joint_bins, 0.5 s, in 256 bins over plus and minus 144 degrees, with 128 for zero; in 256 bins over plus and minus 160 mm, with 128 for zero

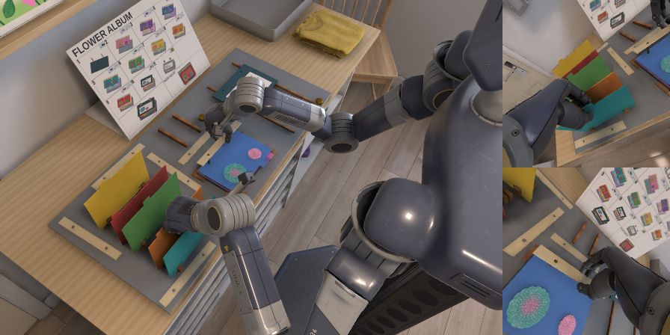R joints -15 39 -19 80 -8 -95 29, 541 -22 81, -15 -10 -98, 99 -3 -15, 18, tips 15 28 125, 24 60 126, 7 61 125, -10 42 57, -22 41 52. L joints 83 62 -88 124 45 -76 36, 427 273 143, 0 0 -100, -100 1 0, 2, tips 15 -37 124, 24 -53 126, 6 -54 125, -10 -40 66, -22 -39 59. Torso joints 600. Base. Camera 161 547 941, 24 -51 -83, -85 -53 7

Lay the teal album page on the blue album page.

128 128 128 128 128 129 128 7 128 128 128 128 128 128 128 128 128 128 128 128 128 128 128 128 128 128 128 128 128 128 0 131 101 114 124 142 121 127 140 120 128 128 126 128 128 127 128 128 128 128
